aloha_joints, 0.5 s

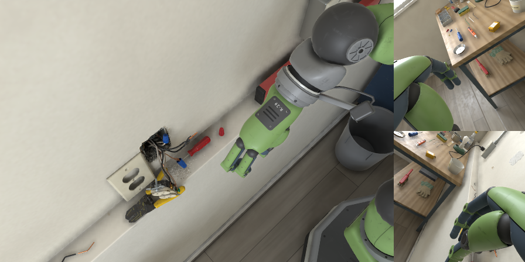R joints 24 -30 0 96 -2 65 -29, 336 -498 135, 9 -7 -99, 99 -7 10, 33, tips 15 12 146, 23 60 144, 6 60 144. L joints -54 21 -5 73 -39 77 49, 518 -54 126, 0 0 -100, -100 0 0, 118, tips 15 27 141, 23 -110 144, 6 -110 144. Torso joints 173. Camera 528 -375 688, -25 -37 -89, -75 66 -6
[-0.948, 0.368, -0.091, 1.267, -0.678, 1.338, 0.851, 1.00, 0.015, 0.027, 0.141, 0.023, -0.110, 0.144, 0.006, -0.110, 0.144, 0.423, -0.517, -0.006, 1.670, -0.038, 1.134, -0.512, 0.28, 0.015, 0.012, 0.146, 0.023, 0.060, 0.144, 0.006, 0.060, 0.144, 0.173]

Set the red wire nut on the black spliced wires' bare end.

[-0.948, 0.368, -0.091, 1.268, -0.678, 1.338, 0.852, 1.00, 0.015, 0.027, 0.141, 0.023, -0.110, 0.144, 0.006, -0.110, 0.144, 0.408, -0.561, -0.104, 1.683, -0.034, 1.104, -0.582, 0.19, 0.015, 0.022, 0.147, 0.023, 0.060, 0.144, 0.006, 0.059, 0.144, 0.173]
